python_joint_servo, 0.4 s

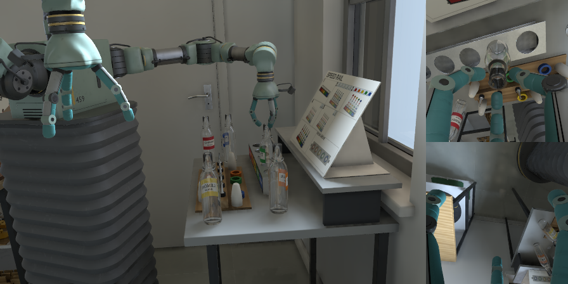R joints -14 133 15 116 -76 83 97, 378 -358 400, 0 0 -100, 0 100 0, 142, tips 0 -82 147, 71 41 147, -71 41 147. L joints 94 51 -99 79 -119 102 -59, 558 382 225, 0 0 -100, 58 -81 0, 39, tips 0 28 147, 23 -14 147, -23 -14 146. Torso joints 448. Base. Camera 828 -875 516, -35 90 -27, 94 34 -7
right.servo_j([-0.246, 2.330, 0.267, 2.030, -1.326, 1.447, 1.696])
right.gripper.move(0.142)
right.move_thumb(0.000, -0.082, 0.147)
right.move_index(0.071, 0.041, 0.147)
right.move_middle(-0.071, 0.041, 0.147)
left.servo_j([1.640, 0.890, -1.722, 1.374, -2.068, 1.786, -1.027])
left.gripper.move(0.039)
left.move_thumb(0.000, 0.028, 0.147)
left.move_index(0.023, -0.014, 0.147)
left.move_middle(-0.023, -0.014, 0.146)
torso.move(0.448)
base.move(0.000, 0.000, 0.000)

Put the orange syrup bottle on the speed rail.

right.servo_j([-0.248, 2.330, 0.268, 2.028, -1.326, 1.446, 1.695])
left.servo_j([1.749, 0.713, -1.719, 1.311, -2.055, 1.917, -0.981])
left.gripper.move(0.043)
left.move_thumb(0.000, 0.029, 0.147)
left.move_index(0.025, -0.014, 0.147)
left.move_middle(-0.025, -0.015, 0.146)
